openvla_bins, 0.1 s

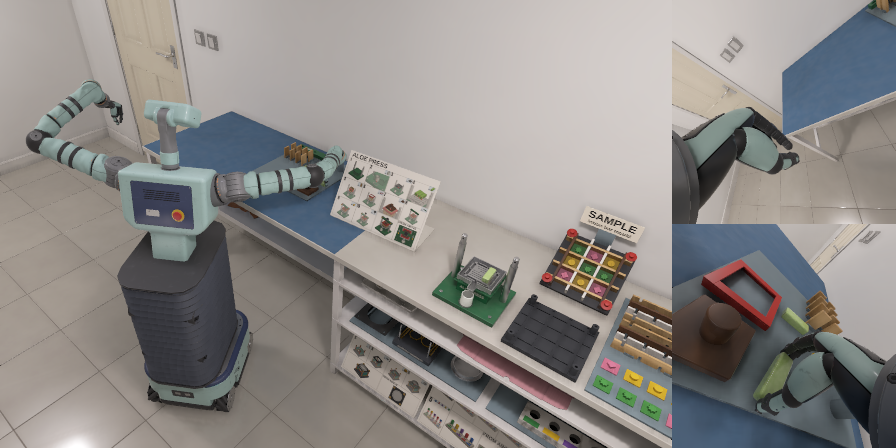R -70 -212 2271, -3 79 61, -59 -50 63, 67, tips 13 1 105, 20 80 106, 6 80 105. L -959 -453 2071, -3 79 61, -22 59 -78, 1, tips 13 -29 104, 13 -49 105, 6 -37 62. Base. Camera 1240, 3 -79 -61

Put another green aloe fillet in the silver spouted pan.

128 124 125 128 128 128 164 128 128 128 128 128 128 128 128 128 128 128 128 128 128 128 3 128 128 128 128 128 128 128 128 128 128 128 128
